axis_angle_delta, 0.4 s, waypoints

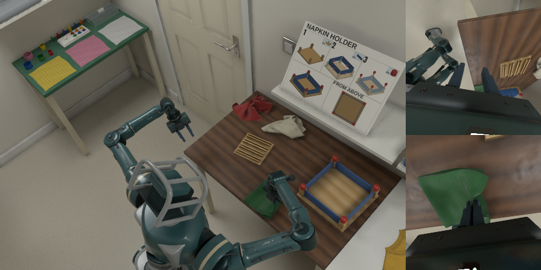R 462 -130 803, -1 6 -100, 0 -100 -6, 3. L 400 386 902, 6 -42 -91, 93 -30 20, 40. Base. Camera -169 -654 2369, 33 53 -78, 73 -67 -14

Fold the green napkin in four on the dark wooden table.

right position: 0.0 -0.1 -0.3; rotation: 0.99 0.04 -0.14 3.6; gripper: 0.1
base: 0.0 0.0 0.0
